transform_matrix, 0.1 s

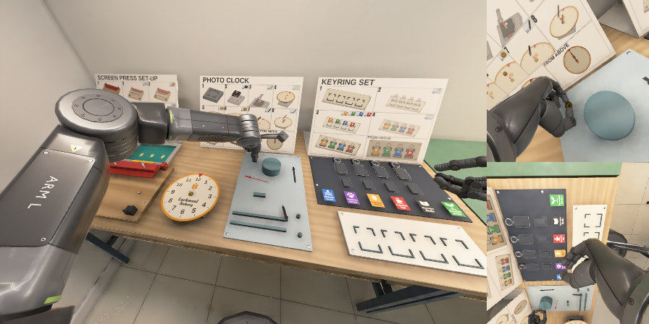R 498 -379 973, 56 67 -50, -32 -38 -87, 10, tips 15 35 124, 23 59 125, 6 59 125, -10 41 66, -22 39 60. L 671 62 821, 3 -1 -100, -100 0 -3, 4, tips 18 -32 106, 18 -59 108, 7 -44 66, -10 -40 59, -21 -40 53. Base. Head 10 32. Camera 176 13 1253, 72 15 -68, 17 -99 -3
right matrix: 0.769 -0.316 0.556 0.498 -0.639 -0.384 0.666 -0.379 0.003 -0.868 -0.497 0.973; gripper: 0.010; thumb: 0.015 0.035 0.124; index: 0.023 0.059 0.125; middle: 0.006 0.059 0.125; ring: -0.010 0.041 0.066; little: -0.022 0.039 0.060
left matrix: 0.004 -1.000 0.027 0.671 -1.000 -0.004 -0.005 0.062 0.005 -0.027 -1.000 0.821; gripper: 0.004; thumb: 0.018 -0.032 0.106; index: 0.018 -0.059 0.108; middle: 0.007 -0.044 0.066; ring: -0.010 -0.040 0.059; little: -0.021 -0.040 0.053
base: 0.000 0.000 0.000
head: 0.173 0.559

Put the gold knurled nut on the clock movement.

right matrix: 0.769 -0.316 0.556 0.498 -0.639 -0.384 0.666 -0.379 0.003 -0.867 -0.498 0.973; gripper: 0.009; ring: -0.010 0.040 0.066; little: -0.021 0.039 0.060
left matrix: 0.004 -1.000 0.027 0.671 -1.000 -0.004 -0.006 0.062 0.006 -0.027 -1.000 0.829; gripper: 0.000; thumb: 0.018 -0.037 0.104; index: 0.019 -0.053 0.105; middle: 0.007 -0.044 0.065; ring: -0.010 -0.041 0.058; little: -0.021 -0.041 0.053
head: 0.172 0.559
